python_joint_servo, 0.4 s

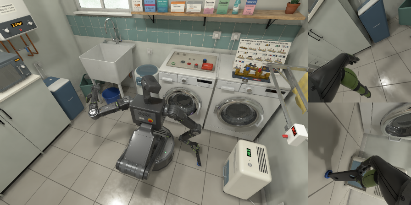R joints 13 48 -97 77 10 -93 108, 83 -500 158, -59 -59 -55, 71 -71 1, 2, tips 15 38 124, 24 55 125, 6 55 125, -10 43 56, -22 42 50. L joints 100 133 -82 110 52 -98 72, 76 698 618, 0 -1 -100, 24 -97 1, 96, tips 15 12 123, 21 -106 124, 4 -106 125, -13 -107 122, -28 -104 102. Torso joints 5. Base. Camera -820 -408 1700, 67 28 -68, 34 -94 -5
right.servo_j([0.232, 0.834, -1.689, 1.344, 0.180, -1.631, 1.890])
right.gripper.move(0.002)
right.move_thumb(0.015, 0.038, 0.124)
right.move_index(0.024, 0.055, 0.125)
right.move_middle(0.006, 0.055, 0.125)
right.move_ring(-0.010, 0.043, 0.056)
right.move_little(-0.022, 0.042, 0.050)
left.servo_j([1.744, 2.330, -1.430, 1.928, 0.916, -1.706, 1.262])
left.gripper.move(0.096)
left.move_thumb(0.015, 0.012, 0.123)
left.move_index(0.021, -0.106, 0.124)
left.move_middle(0.004, -0.106, 0.125)
left.move_ring(-0.013, -0.107, 0.122)
left.move_little(-0.028, -0.104, 0.102)
torso.move(0.005)
base.move(0.000, 0.000, 0.000)

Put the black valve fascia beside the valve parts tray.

right.servo_j([0.248, 0.828, -1.639, 1.336, 0.246, -1.643, 1.879])
right.gripper.move(0.000)
right.move_thumb(0.016, 0.061, 0.114)
right.move_index(0.022, 0.044, 0.121)
right.move_middle(0.005, 0.043, 0.119)
right.move_little(-0.021, 0.042, 0.051)
